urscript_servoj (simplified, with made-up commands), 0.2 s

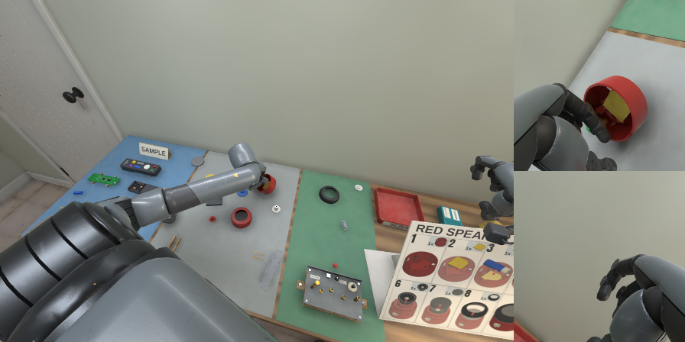R joints 30 77 -41 132 17 -48 59, 591 -180 1164, 49 0 -87, 82 34 46, 26, tips 17 17 108, 27 75 109, 6 44 74, -13 40 67. L joints 5 48 -25 103 25 -66 33, 527 351 867, -18 12 -98, -98 -6 18, 8, tips 17 -29 123, 25 -64 125, 6 -44 75, -13 -40 66. Torso joints 762. Base. Camera 114 45 1516, 55 38 -74, 57 -82 0
right: servoj([0.5314, 1.3481, -0.7135, 2.2992, 0.2960, -0.8407, 1.0354])
right: rq_move(187)
right: set_thumb([0.017, 0.017, 0.108])
right: set_index([0.027, 0.075, 0.109])
right: set_middle([0.006, 0.044, 0.074])
right: set_ring([-0.013, 0.040, 0.067])
left: servoj([0.0909, 0.8386, -0.4419, 1.7914, 0.4316, -1.1481, 0.5824])
left: rq_move(234)
left: set_thumb([0.017, -0.029, 0.123])
left: set_index([0.025, -0.064, 0.125])
left: set_middle([0.006, -0.044, 0.075])
left: set_ring([-0.013, -0.040, 0.066])
set_torso([0.762])
set_base([0.000, 0.000, 0.0000])

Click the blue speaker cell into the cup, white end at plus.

right: servoj([0.5325, 1.3499, -0.7124, 2.3007, 0.2988, -0.8417, 1.0353])
right: rq_move(185)
right: set_index([0.026, 0.075, 0.109])
right: set_middle([0.006, 0.044, 0.075])
right: set_ring([-0.013, 0.040, 0.066])
left: servoj([0.0449, 0.8461, -0.3732, 1.7931, 0.5452, -1.2334, 0.3277])
left: rq_move(233)
left: set_middle([0.006, -0.043, 0.075])
set_torso([0.761])
set_base([0.000, 0.000, -0.0001])
